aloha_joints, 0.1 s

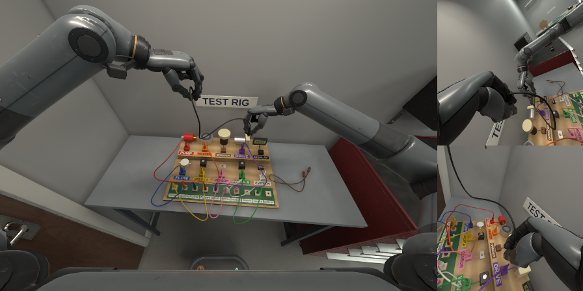R joints 45 66 -39 110 98 -58 0, 564 -127 238, -18 26 -95, 66 75 8, 3, tips 16 38 123, 24 56 125, 6 58 124, -14 42 57. L joints 55 73 -25 125 104 -58 -2, 512 72 429, 14 -29 -95, -38 87 -33, 3, tips 16 -37 124, 24 -56 125, 6 -57 124, -14 -43 57. Torso joints 750. Base. Head 0 49. Camera 128 0 643, 66 0 -75, 0 -100 0
[0.960, 1.277, -0.437, 2.181, 1.818, -1.006, -0.039, 0.03, 0.016, -0.037, 0.124, 0.024, -0.056, 0.125, 0.006, -0.057, 0.124, -0.014, -0.043, 0.057, 0.791, 1.152, -0.677, 1.913, 1.717, -1.012, -0.008, 0.03, 0.016, 0.038, 0.123, 0.024, 0.056, 0.125, 0.006, 0.058, 0.124, -0.014, 0.042, 0.057, 0.750, 0.000, 0.000, 0.000, 0.000, 0.849]

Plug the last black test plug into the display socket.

[0.922, 1.248, -0.530, 2.182, 1.763, -0.985, -0.028, 0.00, 0.020, -0.059, 0.115, 0.023, -0.041, 0.119, 0.006, -0.047, 0.119, -0.013, -0.042, 0.057, 0.767, 1.165, -0.677, 1.867, 1.741, -0.998, -0.108, 0.00, 0.019, 0.059, 0.114, 0.023, 0.043, 0.120, 0.006, 0.046, 0.118, -0.013, 0.042, 0.057, 0.751, 0.000, 0.000, 0.000, 0.000, 0.848]
